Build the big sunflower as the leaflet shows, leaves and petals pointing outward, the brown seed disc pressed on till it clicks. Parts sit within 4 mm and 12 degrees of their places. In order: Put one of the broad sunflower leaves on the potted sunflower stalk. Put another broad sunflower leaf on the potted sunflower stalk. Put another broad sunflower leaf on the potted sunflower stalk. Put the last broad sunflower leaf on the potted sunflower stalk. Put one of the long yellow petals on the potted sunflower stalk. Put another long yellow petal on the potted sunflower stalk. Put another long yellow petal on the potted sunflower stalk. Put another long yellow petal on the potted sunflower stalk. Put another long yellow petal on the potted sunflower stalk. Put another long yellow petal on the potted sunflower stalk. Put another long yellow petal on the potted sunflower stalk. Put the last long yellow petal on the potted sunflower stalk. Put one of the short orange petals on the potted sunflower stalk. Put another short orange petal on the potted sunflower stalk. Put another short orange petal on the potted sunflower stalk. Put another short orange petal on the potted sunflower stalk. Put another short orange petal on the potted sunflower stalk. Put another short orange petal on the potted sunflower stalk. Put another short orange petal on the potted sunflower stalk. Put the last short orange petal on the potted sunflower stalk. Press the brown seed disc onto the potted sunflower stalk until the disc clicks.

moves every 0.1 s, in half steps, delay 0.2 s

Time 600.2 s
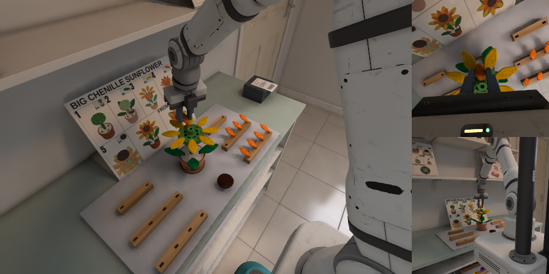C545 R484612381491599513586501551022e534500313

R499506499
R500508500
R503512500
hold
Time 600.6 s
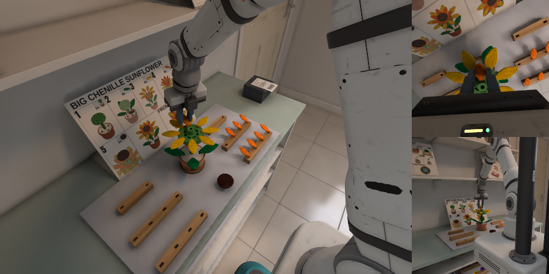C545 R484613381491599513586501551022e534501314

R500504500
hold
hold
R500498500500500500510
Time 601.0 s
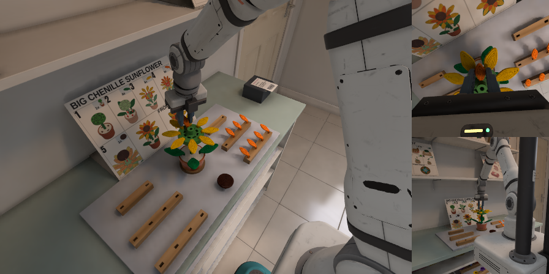C545 R484615381491599513586501551022e533501315

R501498499500500500505
hold
R500500500
hold
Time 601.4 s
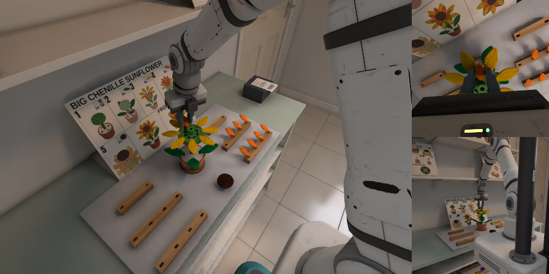C545 R484615381491599513586501551026e533501314

hold
hold
R500494500
R500484500
R500472500
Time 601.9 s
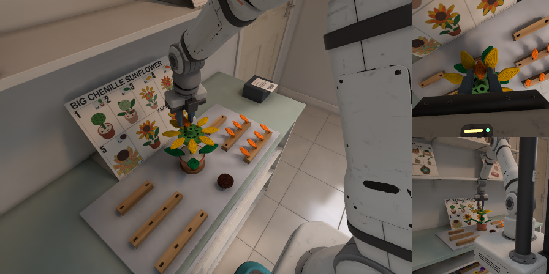C545 R484615381491599513586501551027e533501315

R501464501
R510466507
R526478516
R550496531497496500500
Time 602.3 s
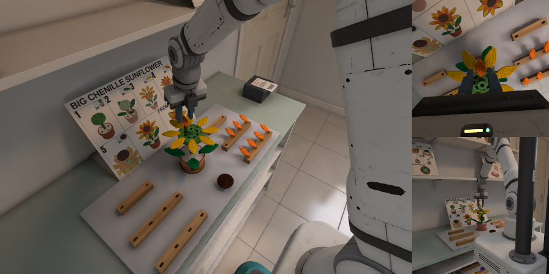C545 R484610381491599513586501551027e535499313

R572508546496490499500
R585522556494484497500
R592534560493476493500
R593550559491472492500
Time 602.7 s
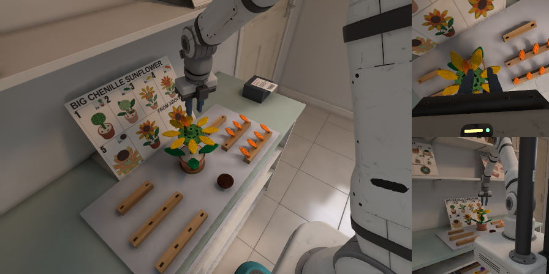C545 R493608387491599511584501554027e539499315

R589562557493470490500
R580574549494472492500
R570586542494472492500
R555594533496478493500
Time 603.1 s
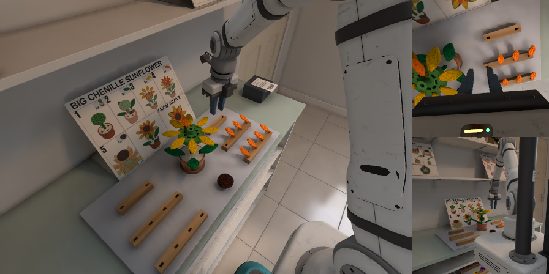C545 R512618399495600504573501569027e543505327

R536594523497486494500
R520578511
R509556505
R504532501
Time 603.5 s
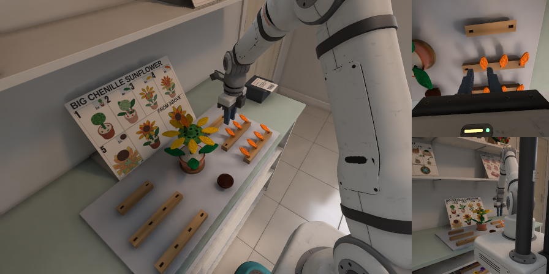C545 R524636407499600500561501579027e545516340

R500516500
hold
hold
hold
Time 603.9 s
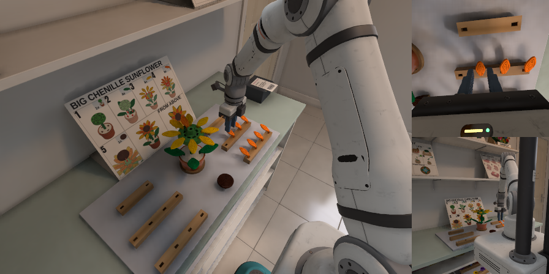C545 R525645407500600500560500580027e544521345

R500512500500500500504
R500526500
R500530500
R500522500
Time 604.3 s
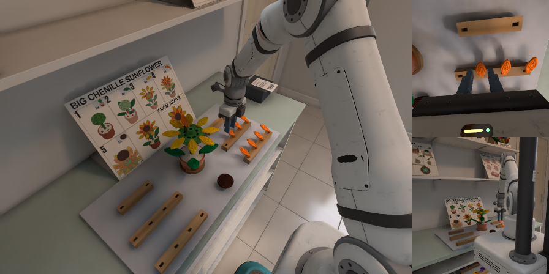C545 R525646407500600500561500580031e544521345

R501510499
hold
hold
hold
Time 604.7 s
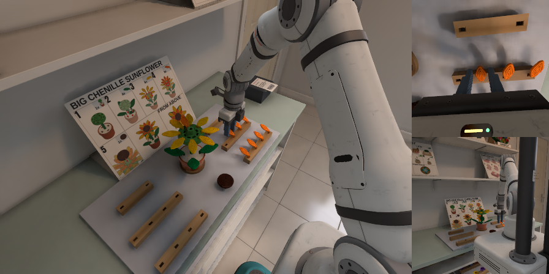C545 R525650407500600500561500580031e543524347

R500500500500498500469
hold
R500500500500500500500
hold
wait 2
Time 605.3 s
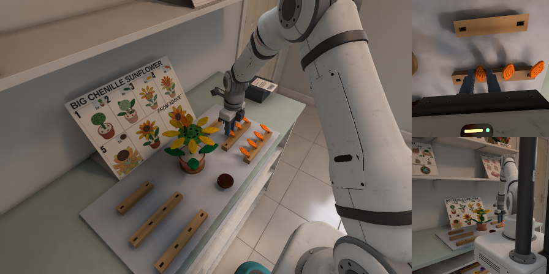C545 R525650407500600500560500580022e543524347

R500496500
R500488500
R500476500
R500464500
R500448500500504500500
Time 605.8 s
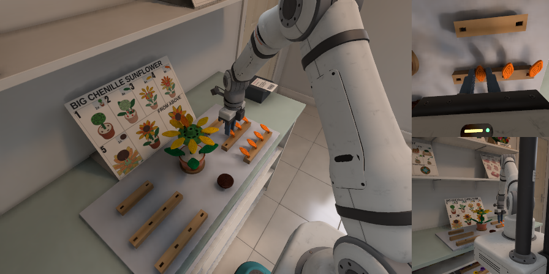C545 R525649407500600500560500580022e543524347

R497430497500512500500
R494420494501532501500
R490420490501556501500
R487428488501572501500
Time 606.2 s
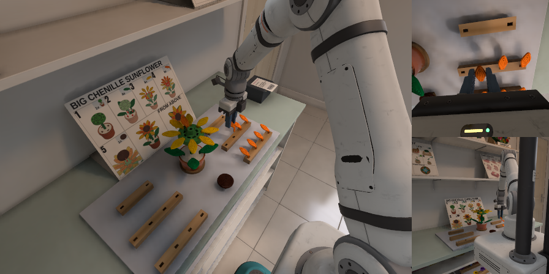C545 R524637407500600500565500576022e545518342

R484436485501578501500
R481444482501580501500
R478448476503582500500
R474452472503582500500
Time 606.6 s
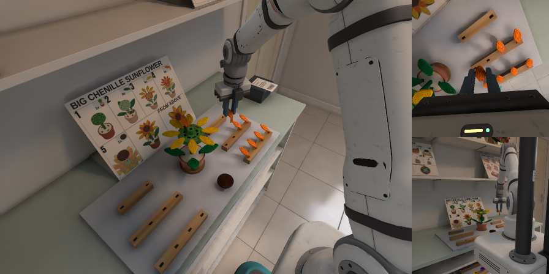C545 R522623404499600502594500534022e546510333

R471454470506580500500
R470460468504580498500
R465464464504582498500
R464470460503582500500
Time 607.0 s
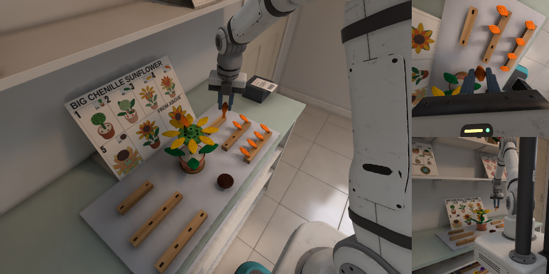C545 R516613398501600506597501477022e545504325

R461476454504580498500
R455484449503572497500
R443492440501558499500
R446502440500538500500
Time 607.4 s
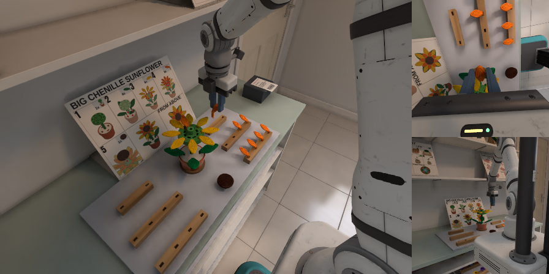C545 R508607390505600507569501428022e542500318

R458512454
R475516474500504500500
R488514489
R497506497
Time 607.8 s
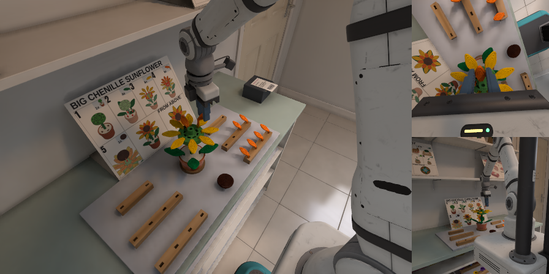C545 R498608379507600505552501414022e538498312

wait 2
R500500500
hold
R500502500
R501506501499500501500
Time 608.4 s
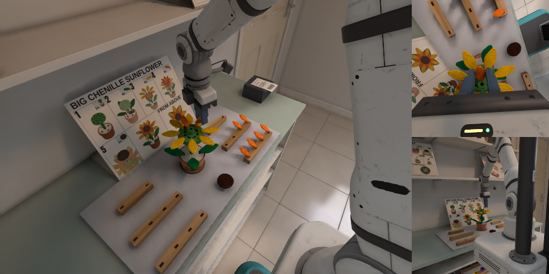C545 R498610378507600505551501414022e537499313

R501510501
R501512501500500503500
R500510500
R501508499
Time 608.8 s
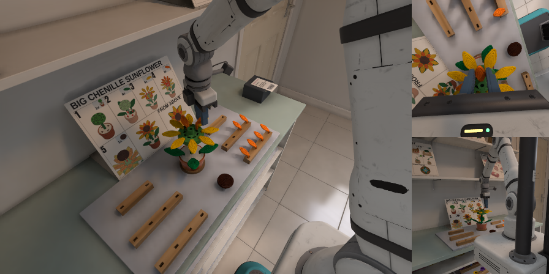C545 R498611378506600505551501414022e537499313

R501506499
R500506500
R499506501
R500508500
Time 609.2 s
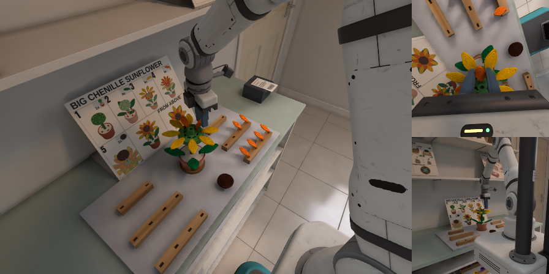C545 R498613378505600505551502414022e537499314

R500510500
R501510499
hold
hold
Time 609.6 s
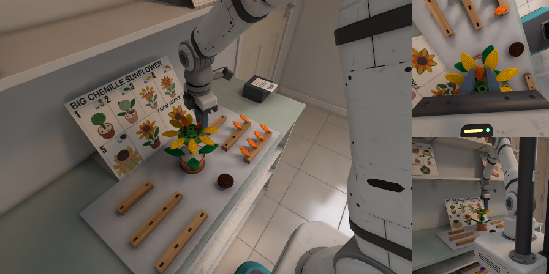C545 R498615378505600505551502414022e536500315

R500500500
hold
R500500500500500500510
R500498500500500500505
hold
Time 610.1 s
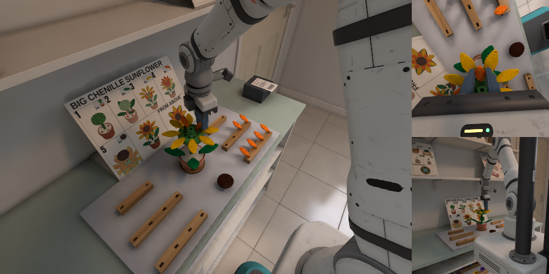C545 R498615378505600505551502414022e536500315

hold
hold
R500492500
R500482500
R500468500
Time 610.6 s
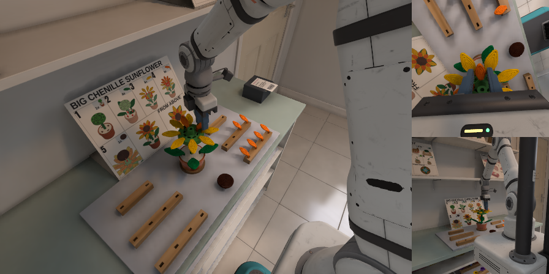C545 R498615378505600505551502414027e536500315

R501464501
R510472512
R522488524500496500500
R536508540499478501500
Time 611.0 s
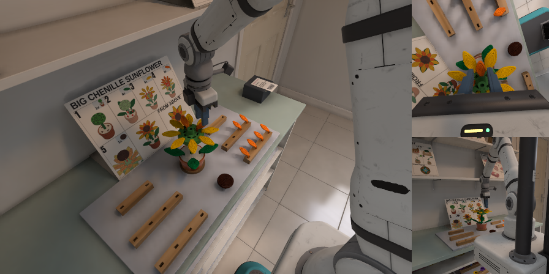C545 R498610378505600505551502414027e537498313

R544524550497458500500
R545530551497440500500
R539532546499430501500
R538530542497424503500
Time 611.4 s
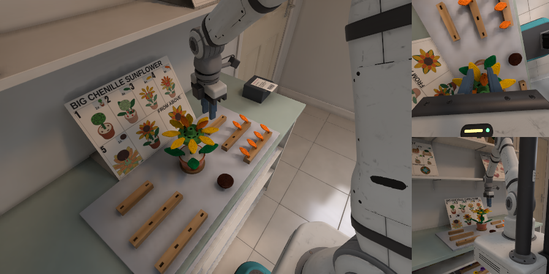C545 R504610386504600505564501423027e540500317

R536532540497422503500
R533532540497422500500
R532534539497422500500
R533534537497422500500
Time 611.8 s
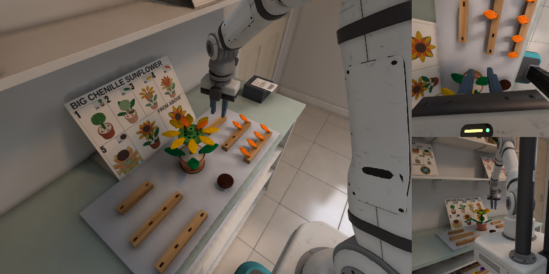C545 R512617395500600504594501465027e542504324

R536536537497422500500
R535536536499422499500
R533536537499424499500
R535540539499424499500
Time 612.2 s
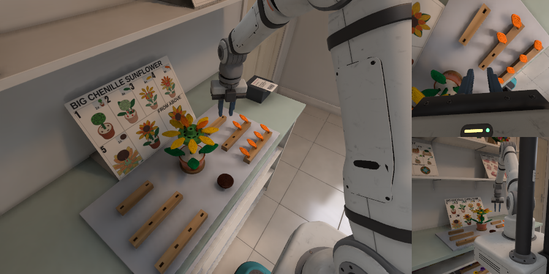C545 R519624403499600502598501520027e544509333

R536544540499426499500
R539554543499442499500
R539562543500462500500
R530556532500482500500
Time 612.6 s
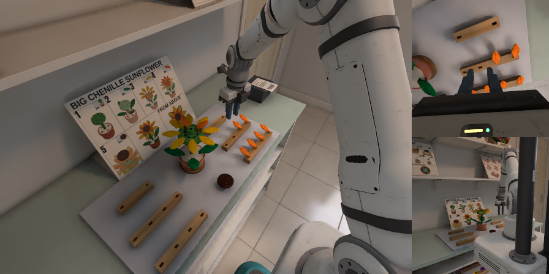C545 R526632411499600500574500568027e546516341

R519542518
R507522507
R503512503
hold
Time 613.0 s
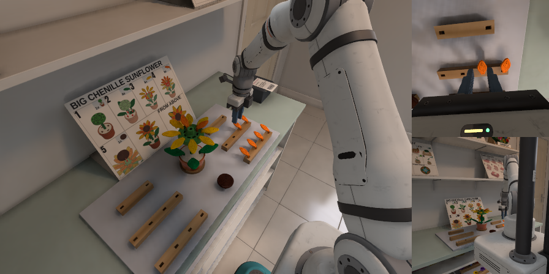C545 R533643418500600500560500580027e548525349

hold
hold
hold
R501514499500498500504
R501526499
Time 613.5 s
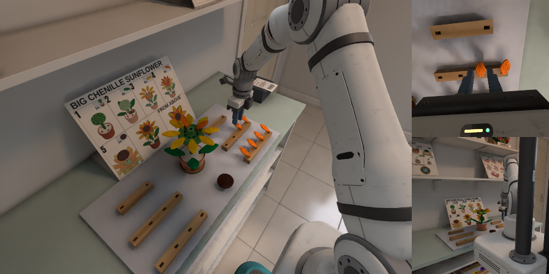C545 R533645418500600500561500579027e548526350

R501528499
R500522500
hold
R500504500
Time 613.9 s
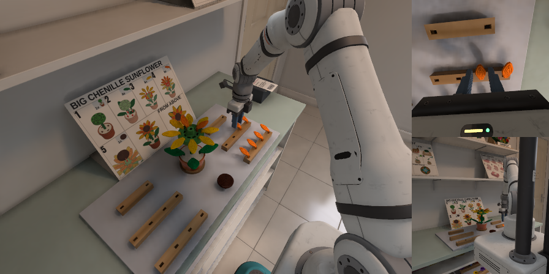C545 R533649418500600500560500580031e548528351

hold
hold
hold
hold
R500500500500500500469
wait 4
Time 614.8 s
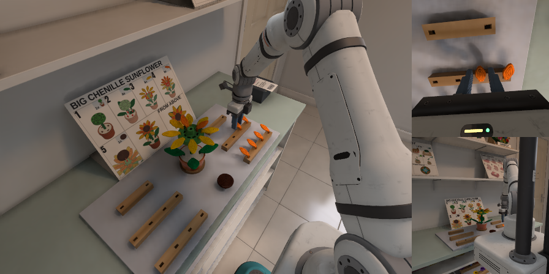C545 R533651418500600500560500580031e548529352

hold
R500494500
R500488500
R500476500
R501464499
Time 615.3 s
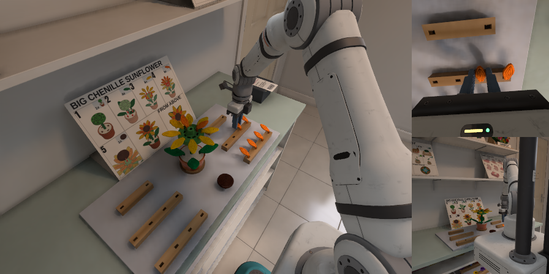C545 R533650418500600500560500580022e548529352

R496448496500498500500
R488434489
R475420477500488500500
R459412461501474501500
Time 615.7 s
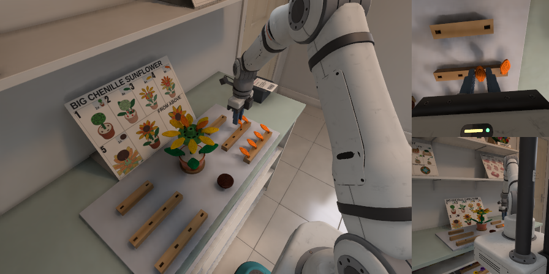C545 R533643418500600500560500580022e549525349

R445414450502460504500
R439422442502448504500
R436430439502442504500
R433436436500440503500
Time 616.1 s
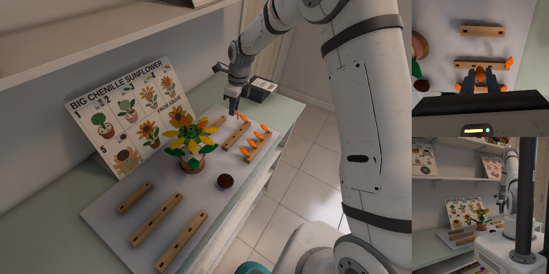C545 R525626411499600501546500589022e547514338

R431440434499440504500
R428446434499440504500
R428452431499440507500
R425456428497440506500
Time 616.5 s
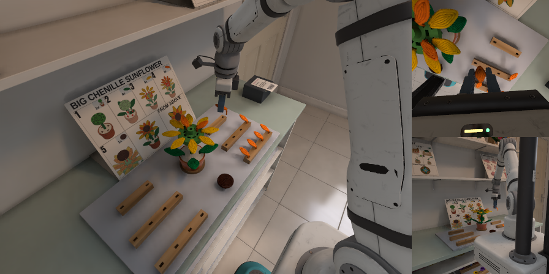C545 R511613398496600501505499600022e544504325

R422464425497446506500
R418472421499452504500
R420492424499466504500
R429512432499482501500
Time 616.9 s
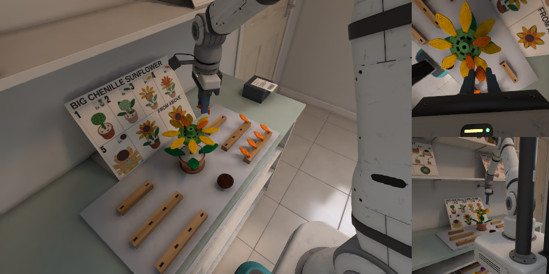C545 R496604383493600498464499593022e540499315

R449532452499492501500
R473540474
R491532489
R498518496500502500500
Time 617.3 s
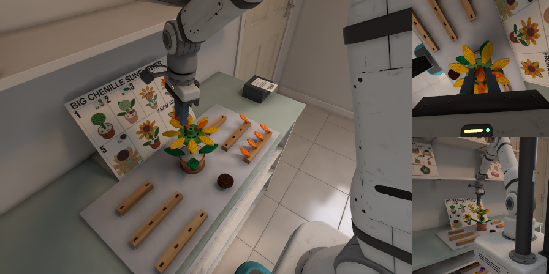C545 R481605369492600496448499585022e535498310

hold
R500502500
hold
hold
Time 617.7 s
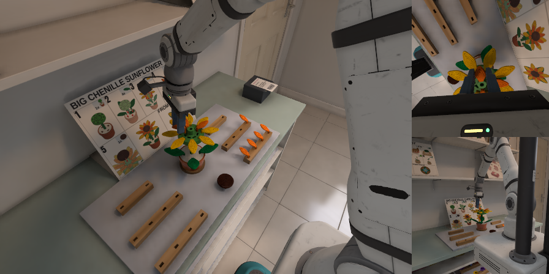C545 R480610367492600496449499586022e533499311

hold
R499502499
R499506499500498497500
R500510497
R500510497
R501510499
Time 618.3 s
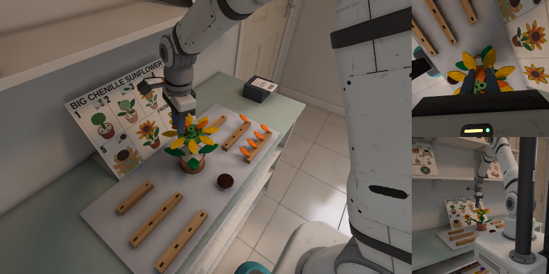C545 R480610367492600496448499586022e533499311

R500508500
R500506503
R500504500
R501504499
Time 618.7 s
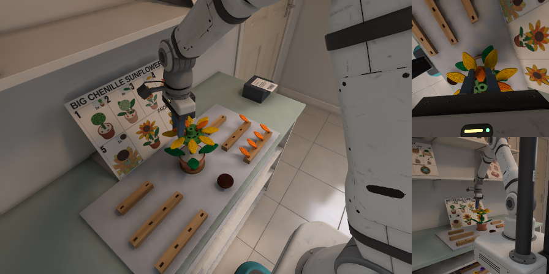C545 R480613367493600496448500585022e532500312

R501508499
R500510500499500499500
R500510500
R500506500
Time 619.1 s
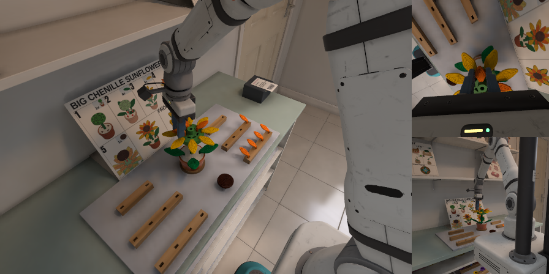C545 R480614367493600496448500585022e532500312

hold
hold
R500500500500500500510
R500500500500500500505
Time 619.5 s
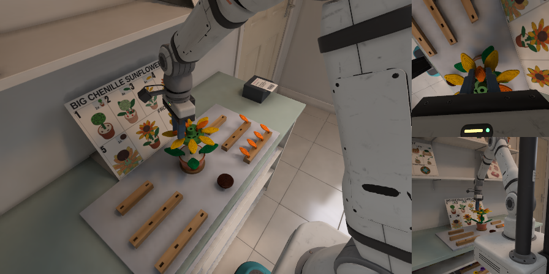C545 R480615367494600495448501585022e531501313

hold
hold
R500498500
R500490500
R500480500
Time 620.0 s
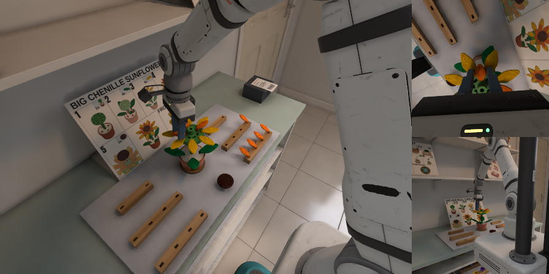C545 R480615367494600495448501585027e531501313

R500468500
R504462504
R517462517
R536470535500504500500
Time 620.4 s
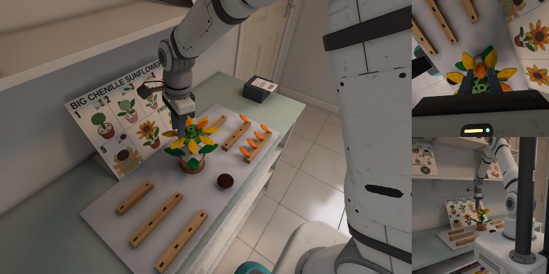C545 R480612367494600495448500585027e532500312

R557488560500516500500
R575506577501530499500
R584522586503548497500
R584530583501558496500
